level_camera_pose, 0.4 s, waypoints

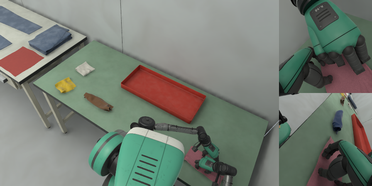R 411 1258 488, 9 99 12, -78 -1 62, 34, tips 15 22 125, 24 71 125, 6 71 125, -10 40 66, -21 39 60. L 462 1258 552, 2 100 1, -78 1 62, 34, tips 15 -22 124, 24 -71 125, 6 -71 125, -10 -41 66, -21 -40 59. Base. Camera 1274, 2 76 65, 100 -3 0
R603814372509599512422499562034t500500500i500500500m500500500r500500500l500500500 L615814388502600501422501562034t500500500i500500500m500500500r500500500l500500500 B500500500

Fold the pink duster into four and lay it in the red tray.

R603815372509599512421499562024t501506500i500496500m500495500 L615816388502600500422501562026t501495500i500504500m500504500l500500499
